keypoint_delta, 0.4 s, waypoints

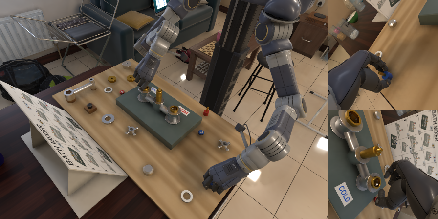R -46 581 686, -32 92 24, -30 14 -94, 18, tips 16 24 106, 17 70 108, 6 44 74, -10 40 66, -21 39 60. L 218 672 302, -2 100 -1, 96 2 29, 19, tips 15 -29 125, 24 -64 126, 6 -64 126, -10 -40 66, -22 -39 60. Base. Camera 713, 5 73 68, 100 -7 0

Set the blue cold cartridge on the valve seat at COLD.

R496494504501498504498500495t500500500i500500500m500500500r500500500l500500499 L500490500484500495516501504t501488497i499507498m499505498r500500495l501499497 B500500500
